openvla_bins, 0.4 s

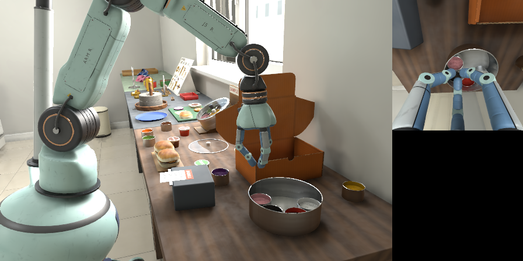R 158 77 757, 10 97 20, 95 -3 -30, 10, tips 0 -13 147, 11 6 147, -11 7 147. Base. Camera 444, -5 -95 -30

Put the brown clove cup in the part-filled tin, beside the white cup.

76 113 178 147 139 86 20 128 128 128 128 128 128 128 128 128 128 128 128
